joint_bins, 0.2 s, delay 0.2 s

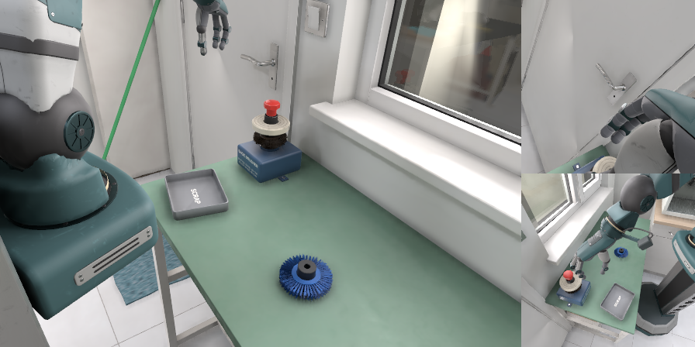R joints -20 13 110 19 11, 570 207 368, -2 11 -99, 98 19 0, 47, tips 16 19 124, 21 79 126, 4 83 125. Torso joints 711. Camera -122 -455 625, 68 49 -55, 60 -80 3

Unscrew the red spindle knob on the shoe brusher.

140 145 120 118 138 162 128 128 128 128 128 128 128 128 128 128
